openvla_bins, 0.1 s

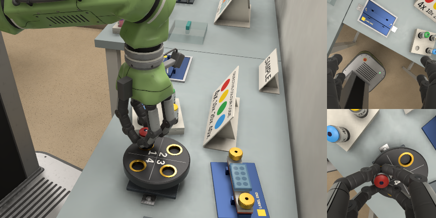R -32 46 618, -2 80 59, 75 40 -52, 1, tips 19 -9 145, 18 8 146, -18 7 146, -18 -8 145. L -112 -284 817, 17 85 50, 25 45 -86, 126, tips 18 74 147, 18 -74 147, -18 -74 147, -18 74 147. Camera 481, 2 -80 -60

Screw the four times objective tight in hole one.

128 128 128 129 96 104 33 128 128 128 128 129 128 128 129 128 128 128 128 128 128 128 128 128 128 255 128 128 128 128 128 128 128 128 128 128 128 128
